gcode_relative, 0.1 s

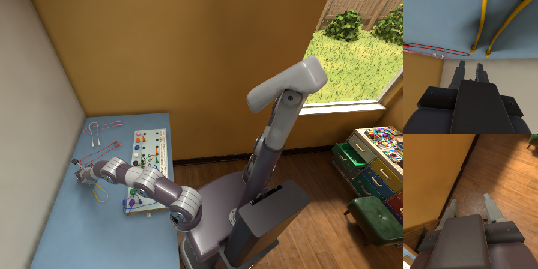R 235 -516 259, 26 -48 -84, -95 -28 -13, 60. L 650 556 54, 79 22 -57, -27 96 -1, 28. Base. Camera -250 337 1043, 60 -38 -70, -50 -87 5

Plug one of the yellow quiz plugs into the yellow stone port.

T1 G91 G1 X0.1 Y0.4 Z0.1
T2 G91 G1 X0.0 Y0.1 Z-8.3
